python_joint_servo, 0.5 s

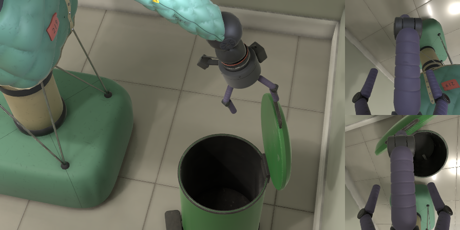R joints 1 54 18 70 -33 24 6, 691 -127 651, 29 10 -95, 31 -95 -1, 102. L joints -19 32 13 100 -27 45 40, 494 32 805, 0 0 -100, 0 -100 0, 102. Torso joints 83. Camera 739 -933 1735, -17 54 -82, 97 23 -5
right.servo_j([0.015, 0.935, 0.315, 1.215, -0.576, 0.427, 0.112])
right.gripper.move(0.102)
left.servo_j([-0.335, 0.559, 0.225, 1.749, -0.479, 0.785, 0.705])
left.gripper.move(0.102)
torso.move(0.083)

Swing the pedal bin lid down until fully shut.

right.servo_j([0.011, 1.007, 0.299, 1.148, -0.570, 0.405, 0.089])
left.servo_j([-0.334, 0.559, 0.225, 1.749, -0.478, 0.786, 0.704])
